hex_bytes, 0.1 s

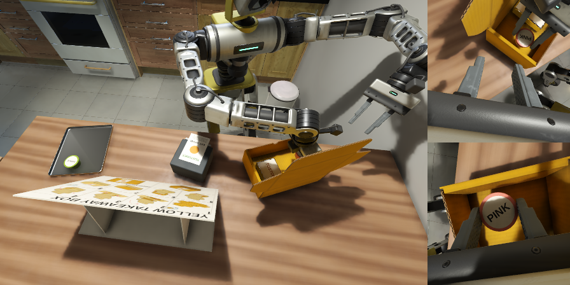R 316 583 326, 36 93 11, 28 0 -96, 49. L 446 454 350, -44 81 -39, -66 0 75, 40. Base. Camera 660, 1 85 53, 100 -1 0

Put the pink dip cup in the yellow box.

7CF804885800800800913800800800800800800A39800800800
